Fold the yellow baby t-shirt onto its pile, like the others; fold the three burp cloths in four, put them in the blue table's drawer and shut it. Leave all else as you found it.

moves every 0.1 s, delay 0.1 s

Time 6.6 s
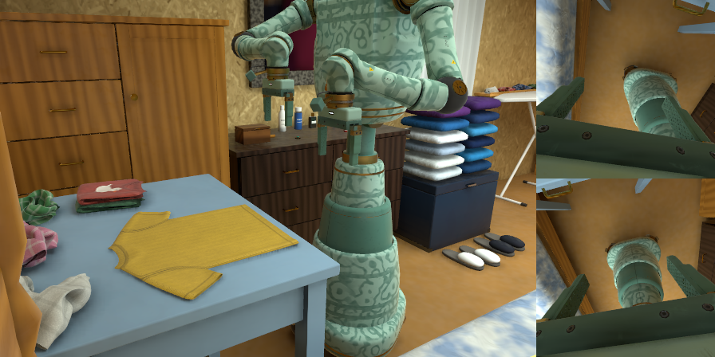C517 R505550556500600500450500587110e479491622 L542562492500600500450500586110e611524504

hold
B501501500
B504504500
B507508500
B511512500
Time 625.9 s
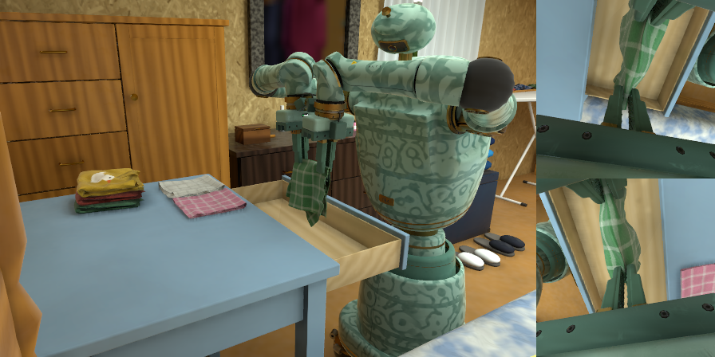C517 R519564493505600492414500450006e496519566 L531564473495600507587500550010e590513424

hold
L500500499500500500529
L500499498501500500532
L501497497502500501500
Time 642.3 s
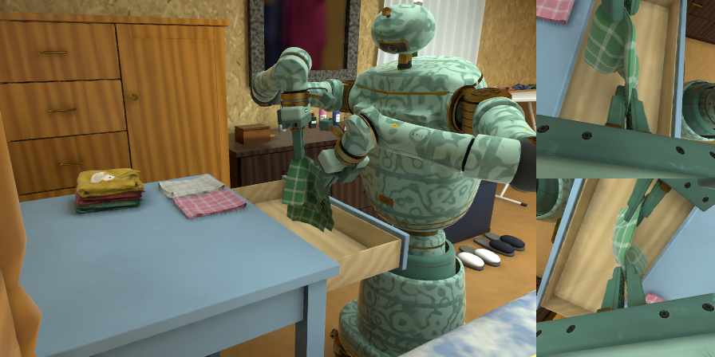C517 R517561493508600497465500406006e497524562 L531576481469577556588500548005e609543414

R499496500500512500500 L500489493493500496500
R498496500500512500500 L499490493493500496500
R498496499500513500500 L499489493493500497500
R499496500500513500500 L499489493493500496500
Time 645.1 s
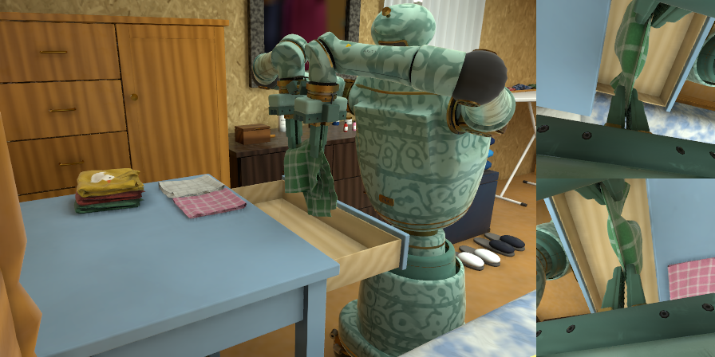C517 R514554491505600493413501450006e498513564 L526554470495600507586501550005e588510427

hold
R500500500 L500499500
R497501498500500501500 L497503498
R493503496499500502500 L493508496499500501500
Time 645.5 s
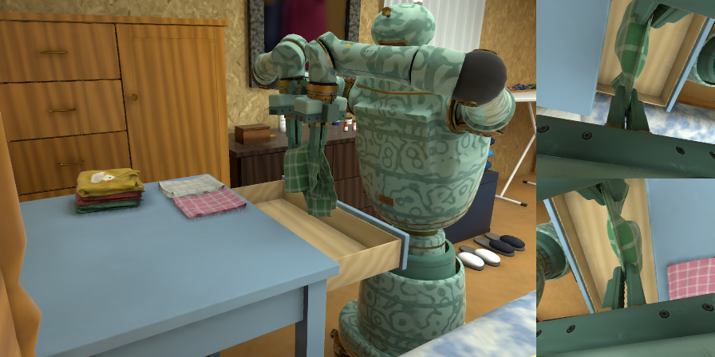C517 R514554490504600492413500450006e498513564 L526555470495600507586501550005e588510427

R489504493499500503500 L487513494499500503500
R485505491498500504500 L483515492499500504500
R484507489498500504500 L483515491498500504500
R483508489498501504500 L483515491498500504500
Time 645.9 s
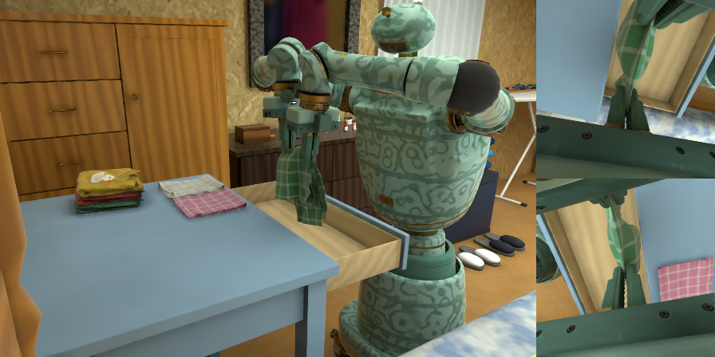C517 R508557487500600490414495450006e498515562 L519561467491599505586505550005e585515427

R482507489498501504500 L482514491498500504500
R481508489497500505500 L482513490497500505500
R480510489497500505500 L482511490497500506500
R479511489497500506500 L483511490497500506500
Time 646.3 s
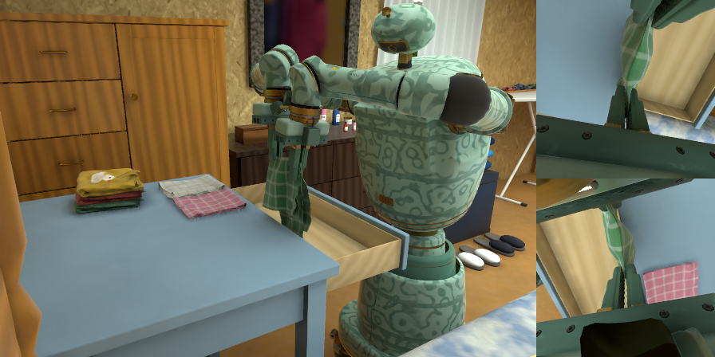C517 R500560482494599487414488451006e499519560 L512567462485599502586512550005e583520427

R479512488496500506500 L483510490497500506500
R480513488496500506500 L483511491496500506500
R481514489496500506500 L485512492496500506500
R483514490496500506500 L486513493496500507500
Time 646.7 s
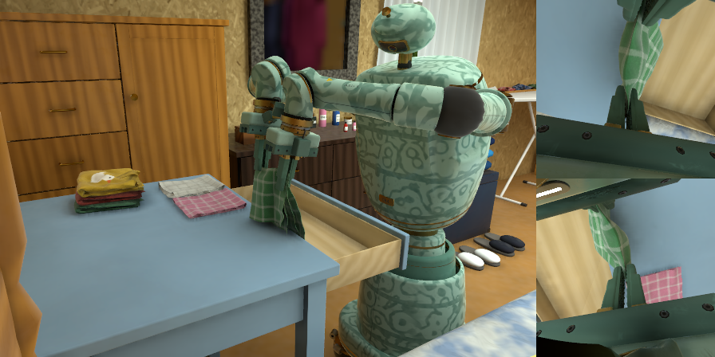C517 R491566477486597483415479451006e499525558 L505572458478597497585521549005e581525428

R484515490496500506500 L486513492497500507500
R484517491496500507500 L487514493497500507500
R483518491496500507500 L487515493496500506500
R484518491496500506500 L487515493496500506500
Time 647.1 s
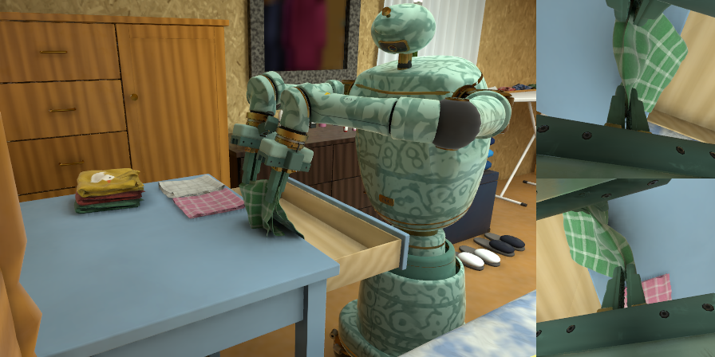C517 R485572474478595478417470452006e499529557 L500577455470595493583529548005e581529428

R484518491496500506500 L487514493497500506500
R485517491497500506500 L487513493497500506500
R485517491497500505500 L487513493497500505500
R484517491497500504500 L486513492497500505500
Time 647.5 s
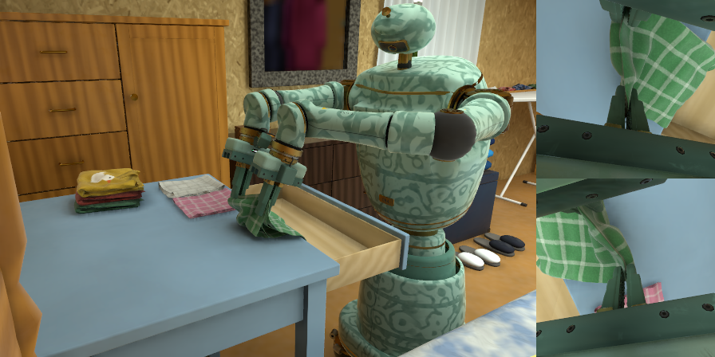C517 R477581469470592474420461454006e500536555 L493584452463592488580538547005e579536429

R484518491497500504500 L486513492498500505500
R485517491498500504500 L486512492498500504500
R486516492498500503500 L487511493498500504500
R487513493498501503500 L489509494498500503500
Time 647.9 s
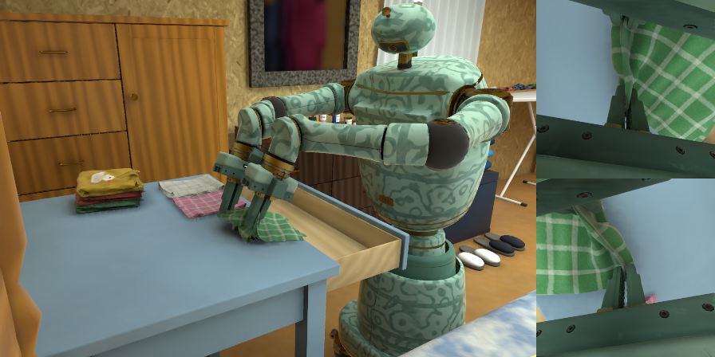C517 R471587466466590471422456455006e501540553 L488589449459590486578543545005e578539430

R490511495 L491507495498500503500
R493507497499500502500 L494505496
R496504499
hold
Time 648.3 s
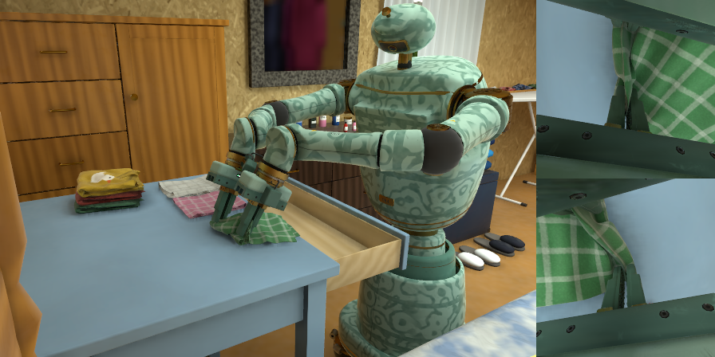C517 R467592464464588470423453456006e503543551 L484592447456588484577546545005e577542432

hold
R500499501500500500520 L501499499500500500522
R500498500500500499500 L501497498501501499500
R500495499501500497500 L501494497502501498500
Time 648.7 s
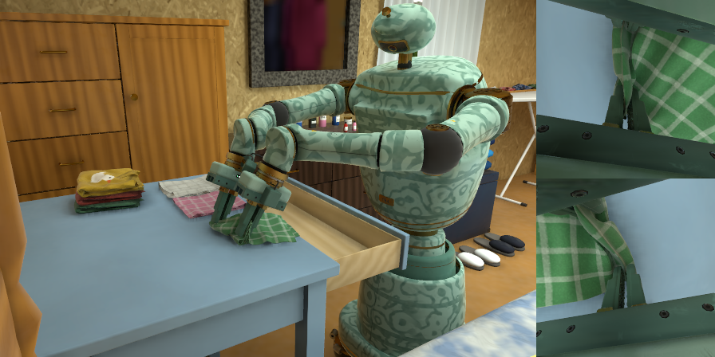C517 R467591464464588469423454456026e503543551 L484591446456588485577546544026e577542432

R506487500502500495500 L505489499504500496500
R510478504503500494500 L509480501505500495497e501483497
R514476508503499493500 L513477502505501493500e502482497
R518481508503499491496 L514480502505501492497
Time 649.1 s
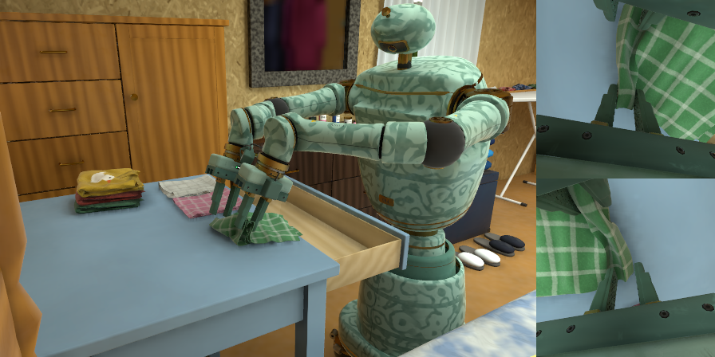C517 R470585465472592472420462454026e503539550 L487585446462592491580538546024e577537431

R522486507504500491500 L515485501505500492500
R526489507504500491495 L516488500506500492497
R529491508504499492500 L517490500506500492500
R529494508504499491500 L517494501505500492500
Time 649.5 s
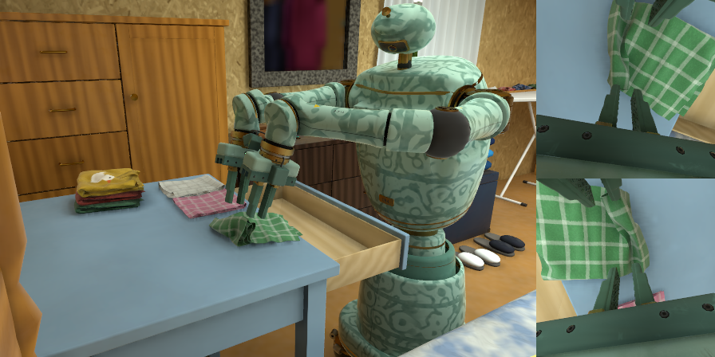C517 R480580468484596477416474452019e502536551 L493580446472596498584525548018e578533430

R528498507504500491500 L516498502505500493500
R527502507504500492496 L515501503505500493500
R525504507504500493500 L514503503505500493500
R523505506503500493500 L513505503504500494497
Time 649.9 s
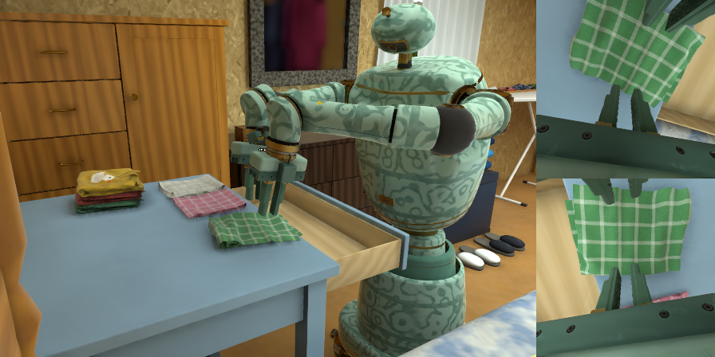C517 R491580471495598482414486451015e502536551 L500580447482598505586513550018e580532428

R518505505502500495500 L510506502503500496500
R513505503502500496500 L507505502502500497500
R508503502 L504502502
hold
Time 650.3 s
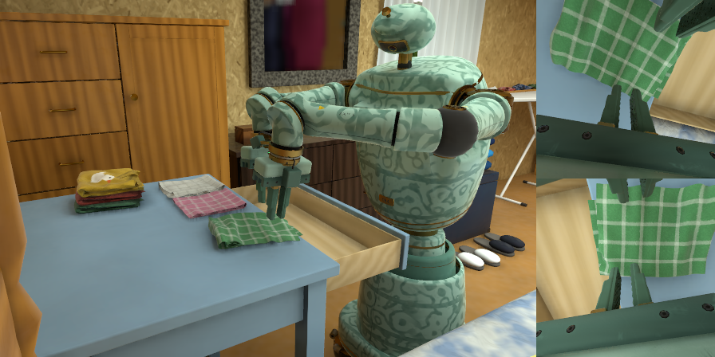C517 R497582472500599484413492451015e502537552 L502582448486599508586508550015e580533428

hold
hold
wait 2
L502503500502503499500
L504507500504505499497
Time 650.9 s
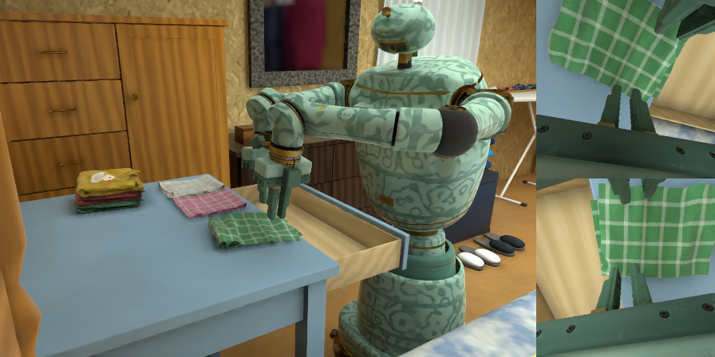C517 R497583472500599485413493451015e502537552 L503582448487599509586507550015e580533428

L507512499505508499500
L508515499506509500500
L509515500507510499500
L508513500506509499500
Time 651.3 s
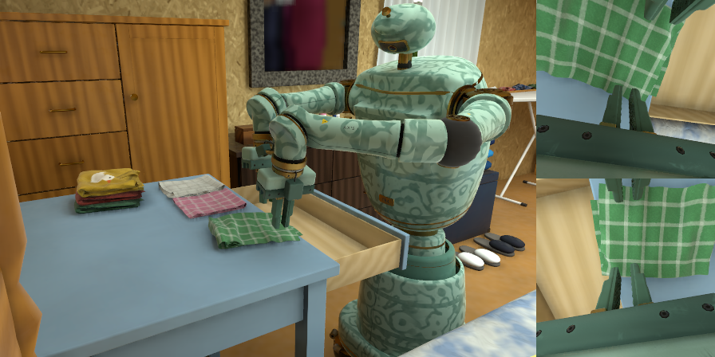C517 R497583472500599485413493451015e502537552 L506588448490598519593502538012e582538426

L506511500504507499500
L504508500503505500503
L503503500502503500500
L502500500501501500496
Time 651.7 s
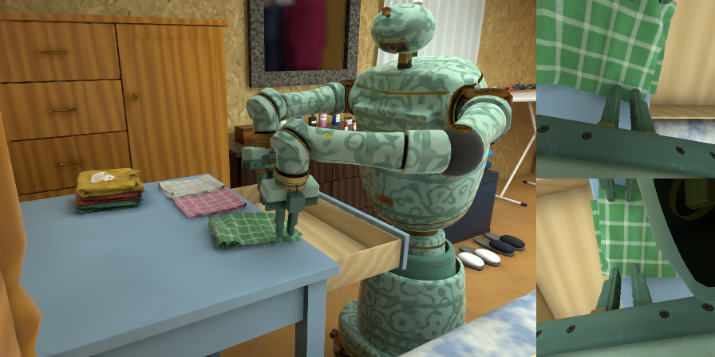C517 R497583472500599485413493451015e502537552 L508592448492597525595500530015e583541426

hold
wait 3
L500501501
L500503501
L501505500499499500500
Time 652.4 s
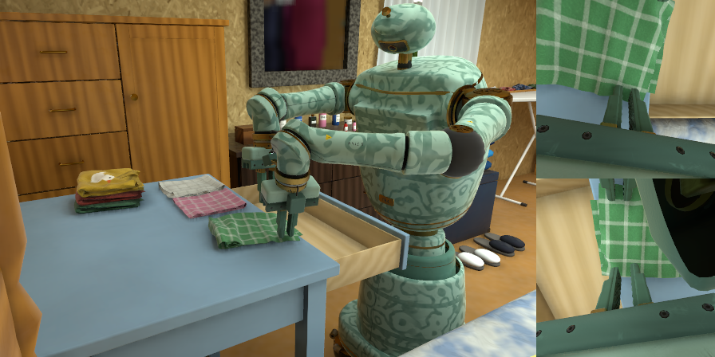C517 R497583472500599485413493451015e502537552 L508592448492596525595500530011e583542426

L501504500
L501502500
hold
hold
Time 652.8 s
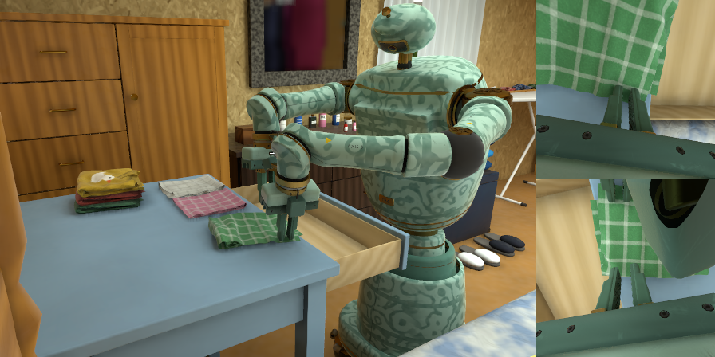C517 R497583472500599485413493451015e502537552 L508594448492597524595500531011e584542426

L500501501
L500502501
L500502501
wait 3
L502501501
L504501503
L507501505500499500500
L509501506501498500500
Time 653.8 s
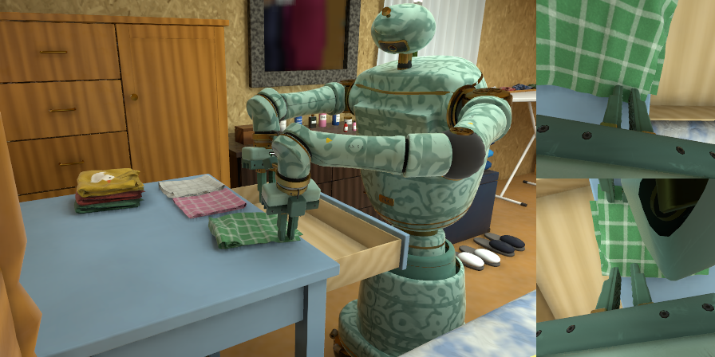C517 R497583472500599485413493451015e502537552 L508594448492597524595500531011e584543426

L508501506501498500500
L505501506500497500500
L502501506500497500500
L500500507500497500500
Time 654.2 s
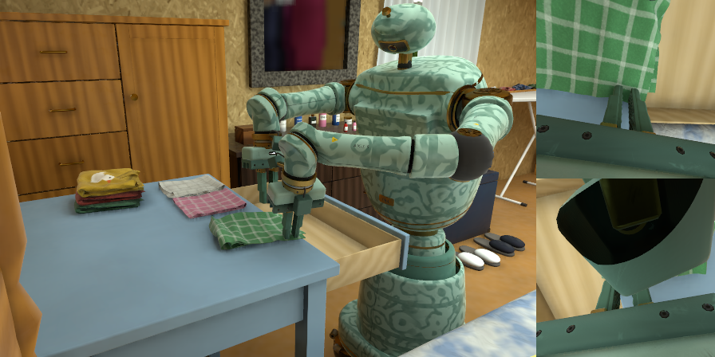C517 R497583472500599485413493451015e502537552 L511594450491597524594501534011e587543424

L498500508500497500500
L498499507500497500500
L498499505
hold
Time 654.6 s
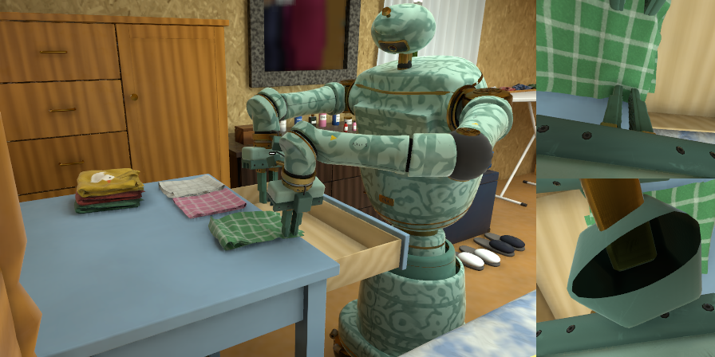C517 R497583472500599485413493451015e502537552 L510594453490597524592501539011e586542424

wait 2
L501500501
L500502501
L500502501
hold
L501502501
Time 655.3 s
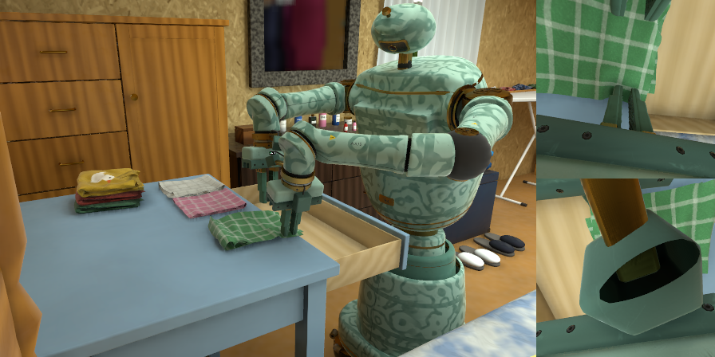C517 R497583472500599485413493451015e502537552 L510594454489597524592501539011e586543425

L503502501
L504501502500499499500
L506501503501498499500
L507501503
L508501502500498500500
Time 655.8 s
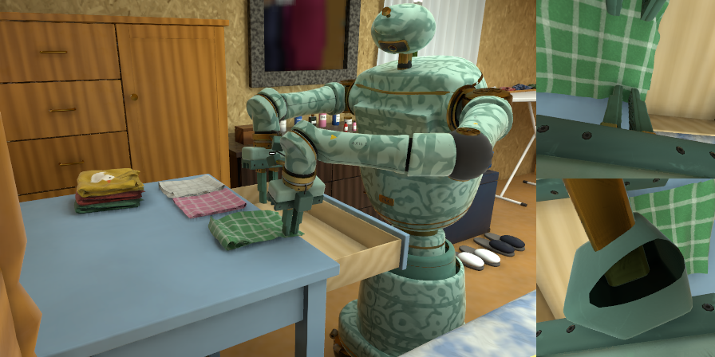C517 R497583472500599485413493451015e502537552 L511594454489596524591500541011e587543424

L506501502
L505501502500499499500
hold
L502501501
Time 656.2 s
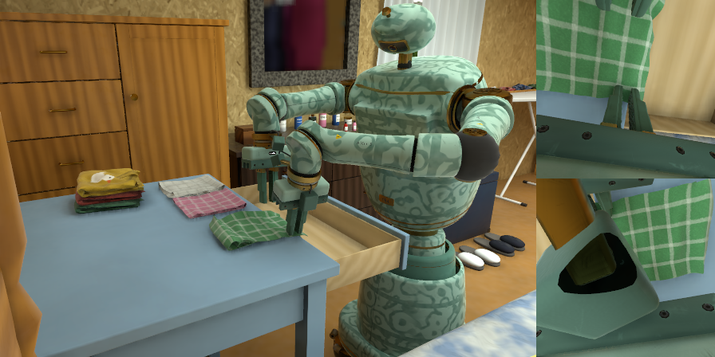C517 R497583472500599485413493451015e502537552 L513594455489597524591500542011e588542423

hold
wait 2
R503499504499499501500 L502494501498499500500
R506498507498499502503 L502487502497499502504
R509498511497500505500 L503484503494498505500
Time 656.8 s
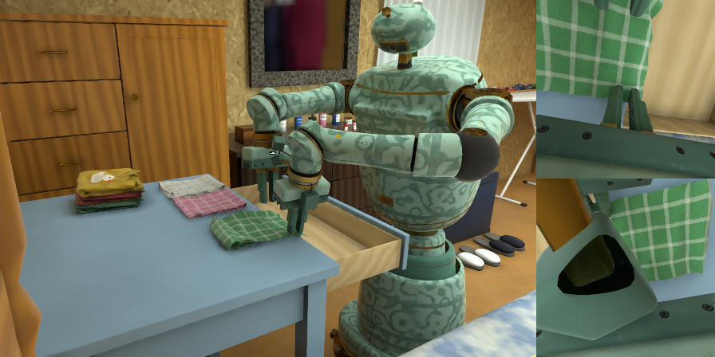C517 R498583473500599484414491450015e501538554 L513593455489597522590501543011e589541422

R511499513496500508504 L505486504492498508504
R512501513495500510500 L507490506491498510500
R512501512494500510503 L508493508491497511504
R512502511494500510500 L509495510491497512500
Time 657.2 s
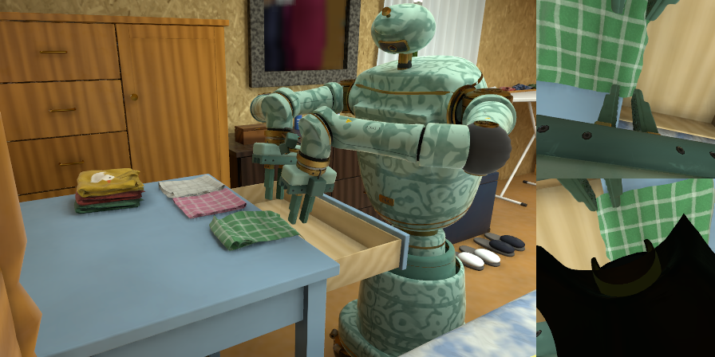C517 R501582477490597478415480451021e498538560 L515588457479597512588514545019e592539420

R512503511494500511503 L510496510491498512503
R512503510495500511500 L511497510492498512500
R511503510495500511503 L511497510492498512504
R510503509494501511500 L511497509491498512500
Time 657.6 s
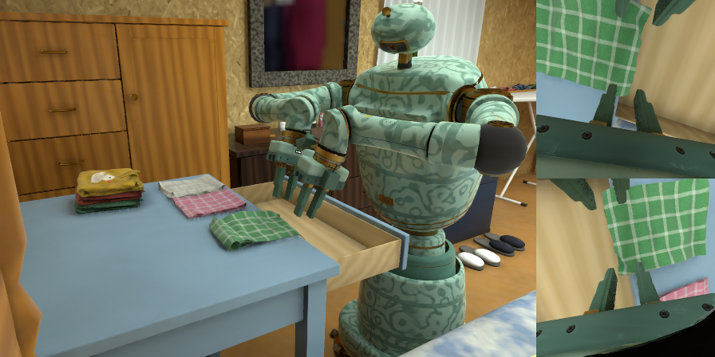C517 R507584482473591469420461453030e495539566 L520586461460592497581537545030e598539418

R509504508494501512504 L509498508491499512504
R509505508494500513500 L509501507492499512500
R509505508493500513504 L509504507492498512504
R509506508492501513500 L509506507491498513500
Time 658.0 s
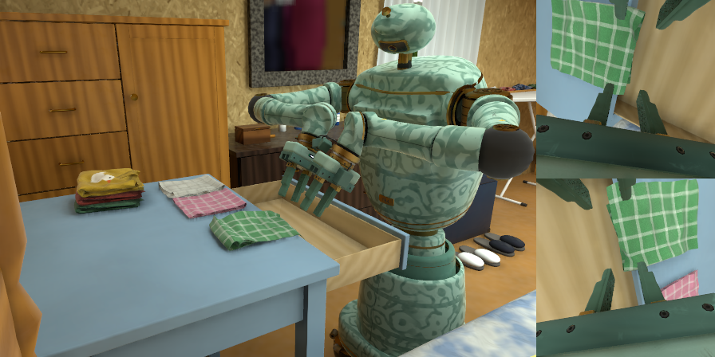C517 R510585485459583463427446458034e495540567 L523586464447583486574554541034e599540417

R509507507493501514504 L508507508491499513504
R508508505493500514500 L507508506492499513500
R506508504493500513504 L506509505492498513504
R503509504493500513500 L503510504492498513500
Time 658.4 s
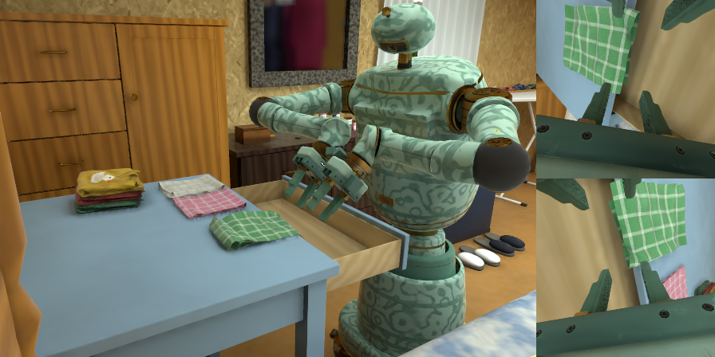C517 R514589488443568454441427466046e496544564 L526589467431568474559573534046e599549419

R501509503493501513503 L500510503492499513503
R500511501493501512500 L499511502492500512500
R500510500493500511500 L499511502493500511500
R499508501495500509500 L499508502495500509500
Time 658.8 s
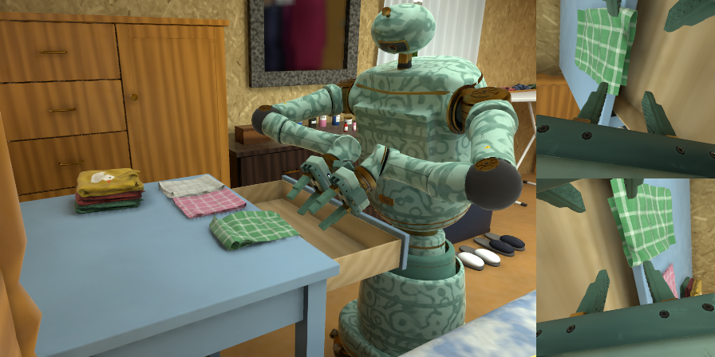C517 R514593489432552448455414474049e498551563 L526594468421551466545586526049e599559421

R499506501496500506500 L500506501497500506500
R500504500498500503500 L500503500498500503500
L500501500e498498500
hold
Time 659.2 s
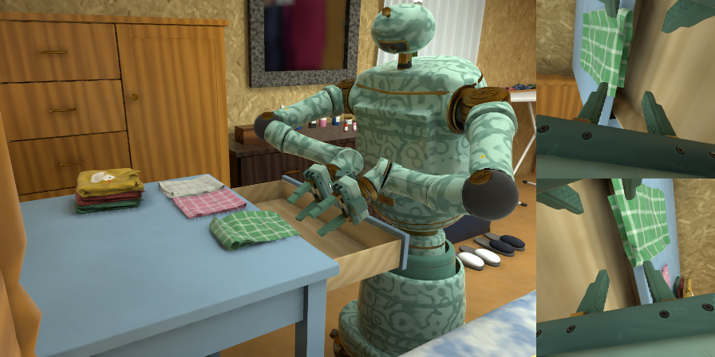C517 R514596489428544446462410478049e499553562 L526596468418544464538590522049e600561422

hold
R497501499500500501505 L497501499499500501505
R494502497499500502512 L493502497499500502512
R489504495498500504500 L489504494498501503500
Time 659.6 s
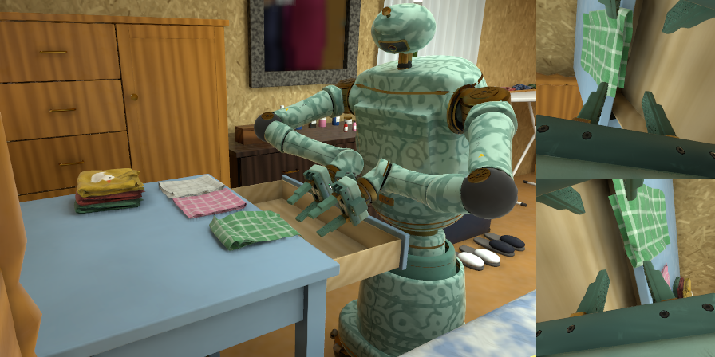C517 R513596489428543446462410478053e499553562 L526596468417543464538590522054e599561422

R486505493497500505507 L485505492498501505507
R484505492497500505500e500494497 L484504492497500505500
R484503491498500504500 L484503492497500505500
R484501491498500503500 L484501491498500504500
